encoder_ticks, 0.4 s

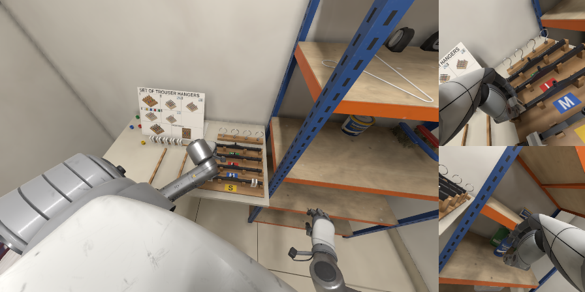R joints 42 53 -115 118 -44 -85 127, 447 -187 922, 49 5 -87, 87 7 49, 26, tips 15 30 134, 25 71 135, 6 72 136, -11 72 131. L joints -6 25 -23 131 -9 -91 52, 454 304 966, 1 -1 -100, -91 -42 -1, 18, tips 16 -33 134, 25 -67 135, 7 -67 135, -11 -47 61. Torso joints 900. Base. Head 33 51. Camera 118 41 1593, 53 34 -78, 55 -84 0
2523,2656,737,3391,1549,1083,3489,26,15,30,134,25,71,135,6,72,136,-11,72,131,1978,2330,1790,3536,1947,1015,2644,18,16,-33,134,25,-67,135,7,-67,135,-11,-47,61,900,0,0,2048,2424,2627

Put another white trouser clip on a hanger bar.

2523,2656,737,3391,1549,1084,3489,26,15,30,134,25,71,135,6,72,136,-11,72,131,1950,2329,1796,3514,1947,1091,2650,3,15,-46,130,25,-62,134,7,-61,133,-11,-47,60,900,0,0,2048,2424,2627
